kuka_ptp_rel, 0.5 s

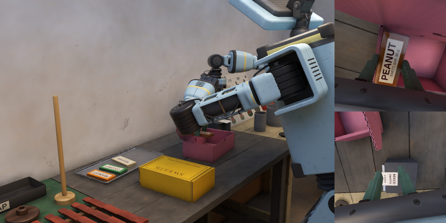R joints 103 41 -81 83 91 -91 -52, 558 -239 181, -4 13 -99, 100 7 -3, 33. L joints 84 20 -72 106 58 -102 79, 458 51 118, 17 1 -99, 3 -100 0, 47. Torso joints 459. Base. Camera -306 1321 572, 58 -78 -24, -81 -59 -2

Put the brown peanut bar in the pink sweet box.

R: PTP_REL {A1 0.15, A2 -0.03, A3 0.03, A4 0.14, A5 0.00, A6 -0.10, A7 0.19}
L: PTP_REL {A1 1.58, A2 -17.33, A3 -3.60, A4 -17.80, A5 -3.41, A6 2.72, A7 1.95}
L: GRIP(44.9)
